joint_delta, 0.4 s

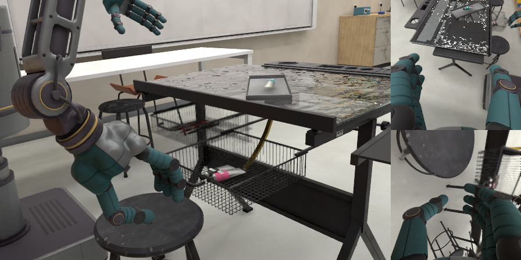R joints 64 63 -35 96 -81 -60 13, 253 -769 24, 58 3 -81, 81 3 58, 45, tips 0 -38 232, 37 35 235, 0 35 235, -37 35 235. L joints 13 43 -2 100 49 44 -41, 738 90 383, 19 -74 -65, -97 -24 -1, 202, tips 0 120 232, 37 -117 234, 0 -117 234, -37 -117 234. Torso joints 130. Camera -105 -1428 424, 56 77 -30, 79 -61 -6

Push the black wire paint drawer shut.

R497502500502508508494501t500500500i500500500m500500500r500500500 L500500500500500500500500
